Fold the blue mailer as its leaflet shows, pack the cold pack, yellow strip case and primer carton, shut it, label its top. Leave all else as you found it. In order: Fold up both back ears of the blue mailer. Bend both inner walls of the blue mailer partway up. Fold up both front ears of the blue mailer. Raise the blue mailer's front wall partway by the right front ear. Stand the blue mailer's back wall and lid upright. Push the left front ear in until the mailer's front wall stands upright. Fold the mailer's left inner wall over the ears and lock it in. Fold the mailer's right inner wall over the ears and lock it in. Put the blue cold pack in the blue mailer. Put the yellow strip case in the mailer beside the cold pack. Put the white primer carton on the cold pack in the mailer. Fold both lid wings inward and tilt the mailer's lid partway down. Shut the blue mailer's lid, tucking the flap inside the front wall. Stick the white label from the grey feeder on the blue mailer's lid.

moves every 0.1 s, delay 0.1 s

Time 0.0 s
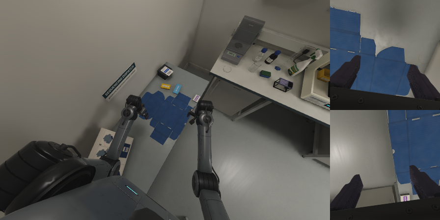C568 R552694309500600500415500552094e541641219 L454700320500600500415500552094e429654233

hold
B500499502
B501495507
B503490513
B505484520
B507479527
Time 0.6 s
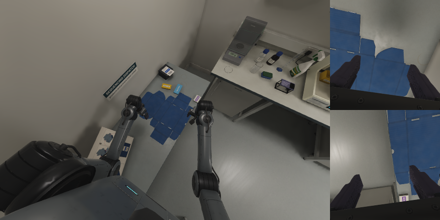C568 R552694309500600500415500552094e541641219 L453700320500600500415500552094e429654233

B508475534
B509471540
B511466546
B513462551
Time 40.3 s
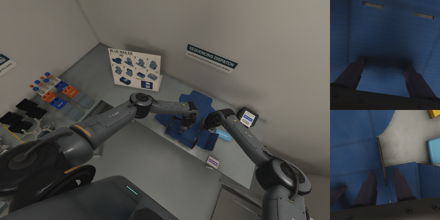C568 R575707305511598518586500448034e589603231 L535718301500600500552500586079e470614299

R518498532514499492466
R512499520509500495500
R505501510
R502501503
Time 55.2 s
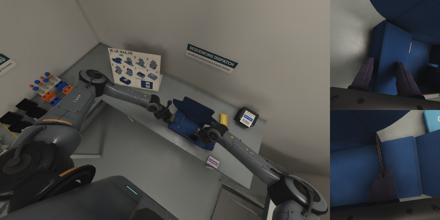C568 R562707286514596524586500449002e598607219 L517702311540591514582471451045e427600318

L503510504512499512500e537504498
L503512505513499510500e536507495
L504516507513499506500
L504517509512499503496
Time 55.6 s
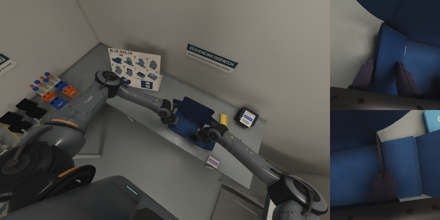C568 R562707286514596524586500449002e598607219 L518706313525592531585494448046e441602316

L503514508508499501500
L501508508504500499500
L498506507
L496506505500500500496
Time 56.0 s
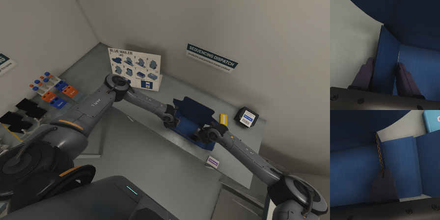C568 R562707286514596524586500448002e598607219 L519710317524588540586500449041e443604315

L494506503
L494505503500500500496
L493504503
L493503503500500501496
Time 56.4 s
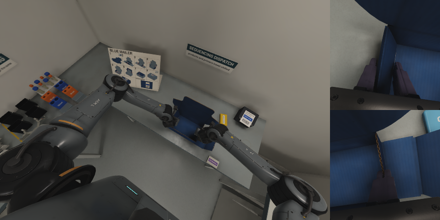C568 R562707286514596524586500448002e598607219 L518712318525588540586499448034e442604315

hold
L495501503501499501496
hold
L496501502501500501496
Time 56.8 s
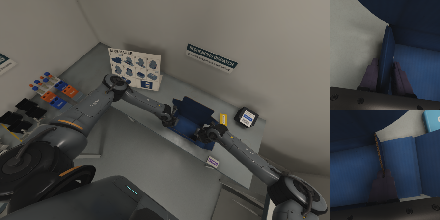C568 R562707286514596524586501448002e598607219 L517713318525588540586499449028e442605315

hold
L497500502500500501496
hold
L497500501501500501496
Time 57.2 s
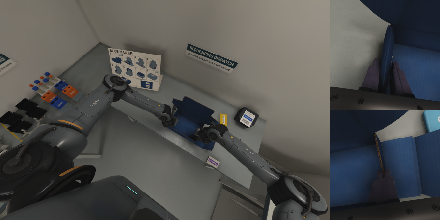C568 R562707286514596524586501448002e598607219 L517713318525588540586499449024e442604315

hold
L498501501500500501496
hold
L499500501501500501496
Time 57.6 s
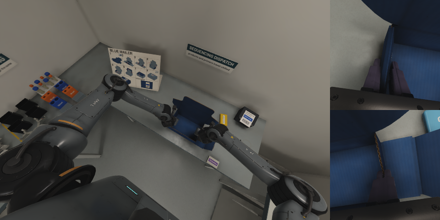C568 R562707286514596524586500448002e598607219 L517713318525588540586499448021e441604315

hold
L499500500500499501496
L499500500500499500505
hold
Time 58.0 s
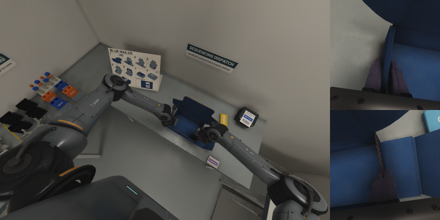C568 R562707286514596524586501448002e598607219 L517713318524588540586499449018e441604315

L500501500501500501505
hold
L500501499501500501505
hold
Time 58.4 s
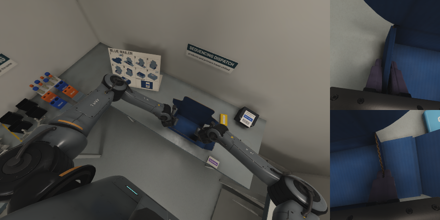C568 R562707286514596524586501448002e598607219 L516713319524588540586500449016e442604315

L501500499500500500500
hold
L501500499500500500505
hold
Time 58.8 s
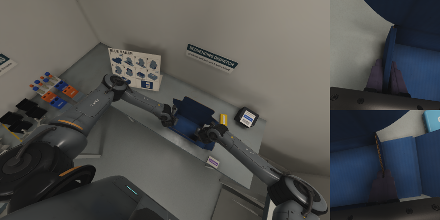C568 R562707286514596524586501448002e598607219 L516713319524588540586500449015e441604315

L501501499
L501504499
L501508498
L500512498
